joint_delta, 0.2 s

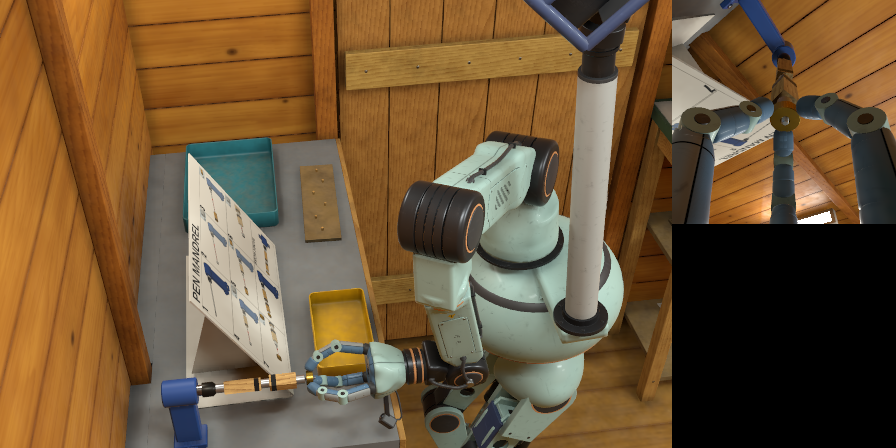R joints -57 60 135 -122 104 165, 374 252 124, 100 2 0, -1 45 89, 22, tips 0 -18 146, 18 10 146, -17 9 146. Torso joints 303. Base. Camera 406 1197 1219, -6 -77 -63, -99 10 -3

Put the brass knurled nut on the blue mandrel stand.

R501499501500499305510t500494500i505503500m495503500 B500500500
